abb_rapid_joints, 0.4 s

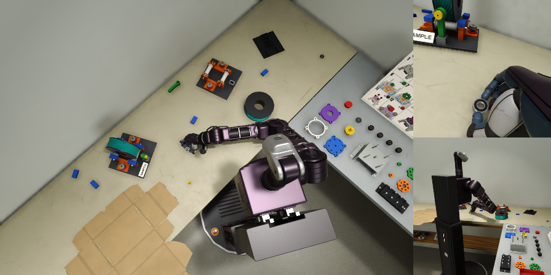R joints 41 6 -84 96 30 -49 59, 329 229 -1, -32 39 -87, 77 64 0, 12, tips 14 21 91, 14 55 92, 5 37 62, -8 34 56, -18 33 50. Torso joints 693. Base. Camera -25 211 1305, 29 -6 -96, -25 -97 -1
MoveAbsJ [40.8,6.4,-83.5,95.8,30.1,-48.6,59.1], vmax, fine, tool0;
g_MoveTo 12.4;
Set_thumb [14.0,21.0,90.6];
Set_index [14.4,55.1,91.6];
Set_middle [5.1,36.8,62.2];
Set_ring [-8.2,33.6,55.8];
Set_little [-18.1,32.8,50.5];
Set_torso [692.5];
Set_base [0.0,0.0,0.0];

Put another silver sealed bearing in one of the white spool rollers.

MoveAbsJ [40.7,6.3,-83.6,95.6,30.0,-48.4,59.1], vmax, fine, tool0;
g_MoveTo 7.4;
Set_thumb [14.1,25.7,88.7];
Set_index [14.9,49.4,89.0];
Set_middle [5.1,36.8,61.2];
Set_ring [-8.2,33.6,53.8];
Set_little [-18.1,32.8,48.5];
